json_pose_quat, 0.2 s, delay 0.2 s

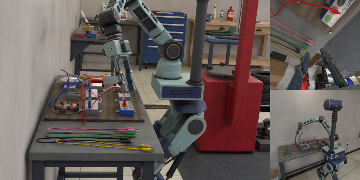R 290 494 163, -27 34 -90, -67 -74 -8, 38. Base. Camera 440 2002 548, -12 -96 -25, -99 11 5
{"arm": {"position": [0.290, 0.494, 0.163], "rotation": [0.115, -0.912, 0.343, 0.193], "gripper": 0.038}, "base": [0.000, 0.000, 0.000]}

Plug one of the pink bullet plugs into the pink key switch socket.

{"arm": {"position": [0.307, 0.515, 0.123], "rotation": [0.154, -0.859, 0.371, 0.317]}}
